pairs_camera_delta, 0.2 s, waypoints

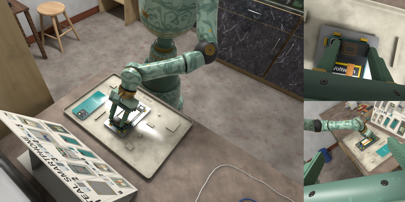R -279 -545 842, 43 85 -29, -90 37 -24, 110. L -144 78 849, -35 85 40, -79 -50 36, 49. Camera 748, 6 -64 -77

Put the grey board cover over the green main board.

R: position x=+0 y=+0 z=+0 | L: position x=+0 y=+0 z=+0 rotation rx=-0.4 ry=-0.3 rz=+0.2 grip=+15
